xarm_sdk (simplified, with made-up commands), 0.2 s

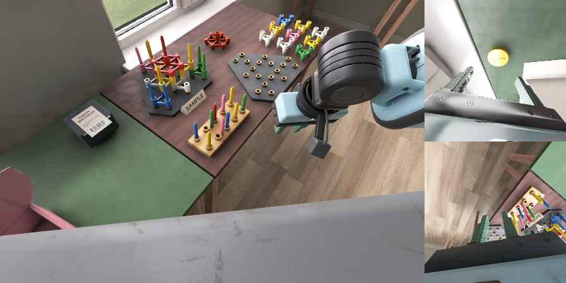R 415 -205 231, 27 -1 -96, 2 100 0, 30. L 309 826 89, -14 34 -93, -92 -39 0, 93. Base. Head -6 58. Camera 159 -7 606, 53 -6 -85, -10 -99 0
right.set_servo_cartesian([414.7, -205.0, 230.7, -179.9, 15.8, 179.1])
right.set_gripper_position(230)
left.set_servo_cartesian([308.6, 826.2, 89.2, -179.7, 21.2, -67.2])
left.set_gripper_position(716)
base.move(0.0, 0.0, 0.0)
head.move(-5.9, 57.7)

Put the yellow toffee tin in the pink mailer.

right.set_servo_cartesian([414.9, -204.9, 230.4, -179.9, 15.7, 179.1])
left.set_servo_cartesian([308.7, 827.2, 72.2, -179.7, 21.2, -67.2])
left.set_gripper_position(693)
base.move(-0.1, 0.0, 0.0)
